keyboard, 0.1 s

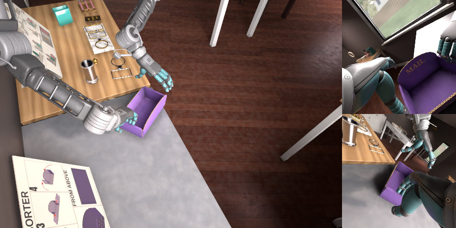R -138 763 476, 3 100 2, 50 -4 87, 40, tips 15 19 124, 21 74 126, 4 75 125, -12 74 122. L -31 710 656, 11 99 -8, -84 14 53, 96, tips 16 36 107, 22 -130 107, 4 -131 108, -13 -131 104. Base. Camera 1607, 6 81 58, 100 -7 0

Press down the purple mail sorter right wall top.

R> z4 L> f1 w1
